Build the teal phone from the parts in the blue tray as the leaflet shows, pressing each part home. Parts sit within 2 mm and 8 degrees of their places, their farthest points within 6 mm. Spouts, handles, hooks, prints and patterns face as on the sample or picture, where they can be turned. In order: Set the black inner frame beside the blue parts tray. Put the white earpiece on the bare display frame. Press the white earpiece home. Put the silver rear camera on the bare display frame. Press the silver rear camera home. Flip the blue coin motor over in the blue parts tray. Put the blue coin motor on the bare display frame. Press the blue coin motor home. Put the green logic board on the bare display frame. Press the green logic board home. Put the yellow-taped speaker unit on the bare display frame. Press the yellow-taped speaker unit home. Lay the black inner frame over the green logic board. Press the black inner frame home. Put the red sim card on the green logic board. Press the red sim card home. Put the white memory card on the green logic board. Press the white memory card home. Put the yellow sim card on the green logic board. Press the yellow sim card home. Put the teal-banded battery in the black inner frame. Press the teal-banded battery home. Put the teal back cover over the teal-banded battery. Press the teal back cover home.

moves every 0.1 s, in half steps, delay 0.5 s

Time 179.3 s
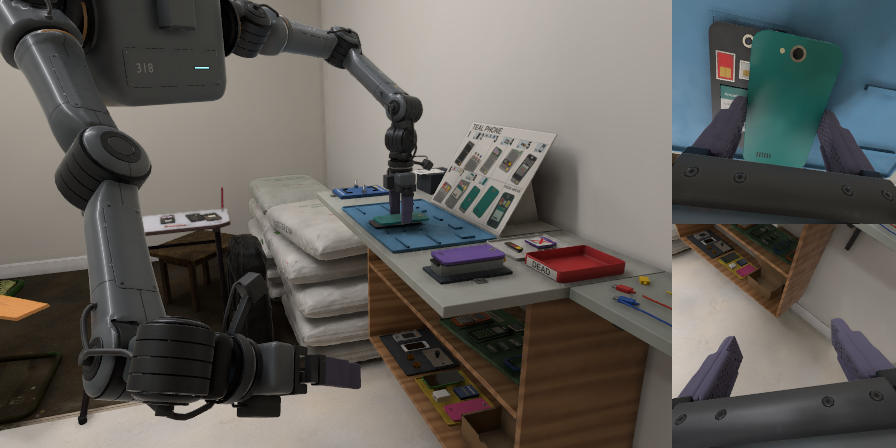C517 R495587380559552561580463454094e423525411 L544593577500600500526500403075e506476620

L492504527
L491506534
L491506534
L492506532
L492506530
L495508518
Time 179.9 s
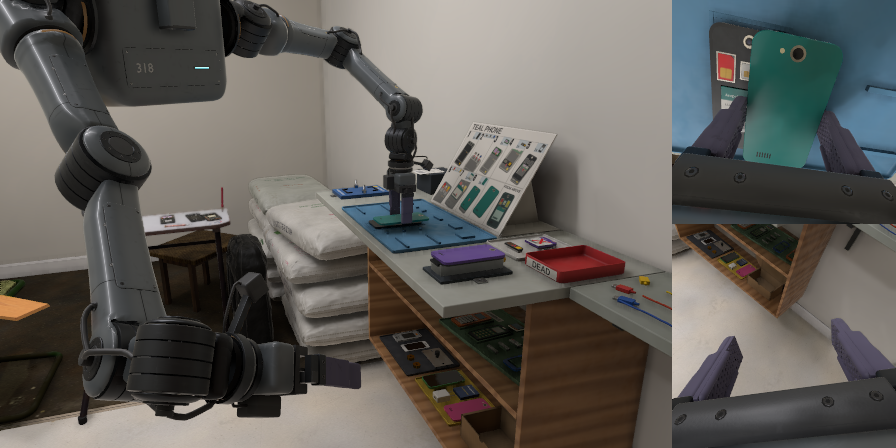C517 R495587380559552561580463454094e423525411 L544593578500600500526500403075e506476620

L497512506
L500512500
L500510500
L500506500
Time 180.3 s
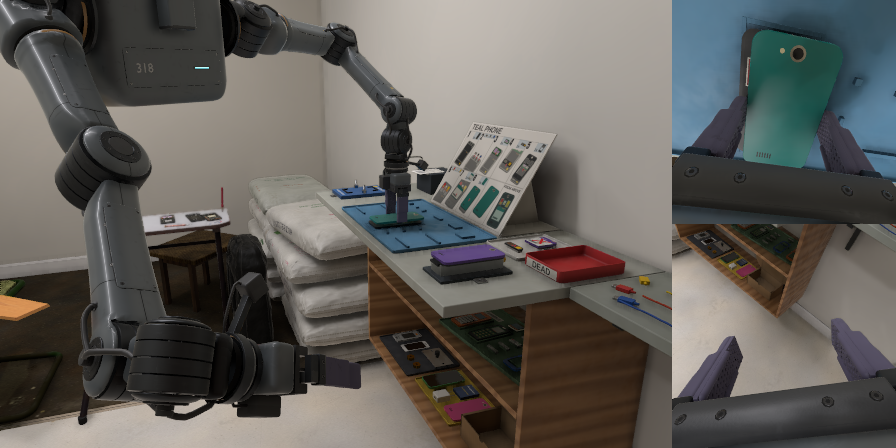C517 R495587380559552561580463454094e423525411 L542594586500600500526500403075e503473623

L500504500
L500504500
L500504500
hold
